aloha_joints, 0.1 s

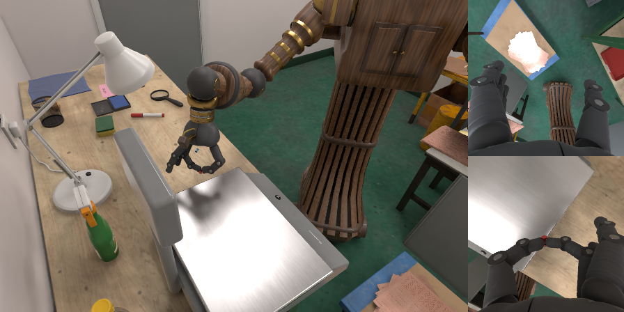R joints 41 36 77 -147 104 -91, 654 -510 152, 28 0 -96, -12 -99 -4, 2, tips 0 -12 129, 23 82 143, 0 7 131, -23 82 143. L joints 53 0 62 0 -115 90, 699 237 113, 0 0 -100, 0 -100 0, 126, tips 0 76 145, 23 -74 147, 0 -74 147, -23 -74 147. Torso joints 762. Camera 1175 -306 708, -73 -16 -67, -23 97 1
[0.924, 0.000, 1.076, 0.000, -1.999, 1.571, 1.00, 0.000, 0.076, 0.145, 0.023, -0.074, 0.147, 0.000, -0.074, 0.147, -0.023, -0.074, 0.147, 0.723, 0.627, 1.338, -2.559, 1.816, -1.587, 0.01, 0.000, -0.012, 0.129, 0.023, 0.082, 0.143, 0.000, 0.007, 0.131, -0.023, 0.082, 0.143, 0.762]

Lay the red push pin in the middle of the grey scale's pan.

[0.924, 0.000, 1.075, 0.000, -1.999, 1.571, 1.00, 0.000, 0.076, 0.145, 0.023, -0.074, 0.147, 0.000, -0.074, 0.147, -0.023, -0.074, 0.147, 0.758, 0.553, 1.322, -2.616, 1.754, -1.704, 0.00, 0.000, -0.009, 0.127, 0.023, 0.082, 0.143, 0.000, 0.003, 0.128, -0.023, 0.082, 0.143, 0.762]
